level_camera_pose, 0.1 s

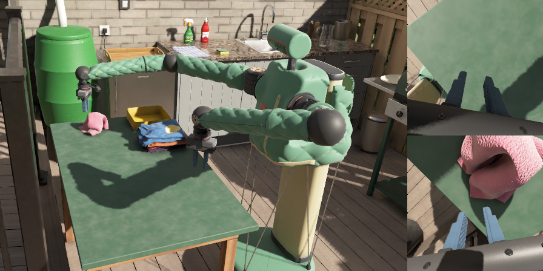R -612 960 2236, 0 100 0, -7 0 -100, 27. L 41 845 1469, 0 100 0, -94 0 35, 30. Base. Camera 1856, 3 44 90, 100 -7 0
R347740809500600500493500400027 L510711617500600500406500535030 B500500500

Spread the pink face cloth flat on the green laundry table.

R346744811501600500490500400027
